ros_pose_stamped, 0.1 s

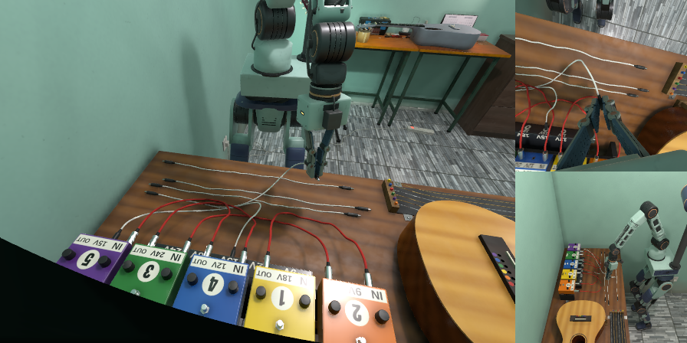R 452 133 138, 14 6 -99, -37 93 0, 9. Base. Camera 908 25 545, -72 -6 -69, -9 100 1
pose: {position: {x: 0.4522, y: 0.1334, z: 0.1380}, orientation: {x: -0.190, y: 0.979, z: 0.014, w: 0.075}}
gripper: {position: 0.0090}
base: {forward: 0.0000, left: 0.0000, turn_left: 0.000}

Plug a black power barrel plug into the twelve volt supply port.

pose: {position: {x: 0.4550, y: 0.0968, z: 0.1386}, orientation: {x: -0.071, y: 0.995, z: 0.004, w: 0.074}}
gripper: {position: 0.0000}
